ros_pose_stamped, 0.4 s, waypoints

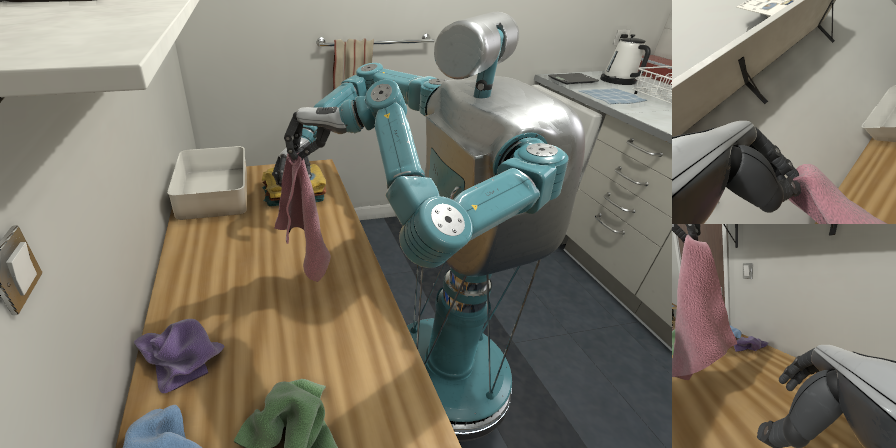R 504 -215 181, -4 59 -81, 96 26 14, 56, tips 15 11 124, 21 83 125, 4 82 126. L 530 46 398, 47 -17 -87, -81 30 -50, 0, tips 15 -32 123, 21 -46 124, 4 -43 123. Base. Camera 625 872 772, -18 -81 -56, -98 22 0
right_pose: {position: {x: 0.5036, y: -0.2154, z: 0.1813}, orientation: {x: -0.561, y: -0.767, z: -0.239, w: 0.199}}
right_gripper: {position: 0.0564}
right_thumb: {thumb_x: 0.0151, thumb_y: 0.0110, thumb_z: 0.1243}
right_index: {index_x: 0.0208, index_y: 0.0825, index_z: 0.1254}
right_middle: {middle_x: 0.0041, middle_y: 0.0824, middle_z: 0.1256}
left_pose: {position: {x: 0.5302, y: 0.0462, z: 0.3980}, orientation: {x: -0.555, y: 0.791, z: -0.210, w: 0.150}}
left_gripper: {position: 0.0000}
left_thumb: {thumb_x: 0.0152, thumb_y: -0.0323, thumb_z: 0.1233}
left_index: {index_x: 0.0213, index_y: -0.0461, index_z: 0.1242}
left_middle: {middle_x: 0.0040, middle_y: -0.0433, middle_z: 0.1233}
base: {forward: 0.0000, left: 0.0000, turn_left: 0.000}

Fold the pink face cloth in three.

right_pose: {position: {x: 0.5035, y: -0.2135, z: 0.1819}, orientation: {x: -0.561, y: -0.767, z: -0.238, w: 0.198}}
right_gripper: {position: 0.0567}
right_thumb: {thumb_x: 0.0152, thumb_y: 0.0108, thumb_z: 0.1243}
right_index: {index_x: 0.0207, index_y: 0.0827, index_z: 0.1254}
right_middle: {middle_x: 0.0041, middle_y: 0.0825, middle_z: 0.1256}
left_pose: {position: {x: 0.5300, y: 0.0486, z: 0.3981}, orientation: {x: -0.555, y: 0.790, z: -0.212, w: 0.149}}
left_thumb: {thumb_x: 0.0204, thumb_y: -0.0702, thumb_z: 0.1045}
left_index: {index_x: 0.0169, index_y: -0.0211, index_z: 0.1094}
left_middle: {middle_x: 0.0058, middle_y: -0.0338, middle_z: 0.1172}
base: {forward: 0.0002, left: -0.0005, turn_left: 0.000}
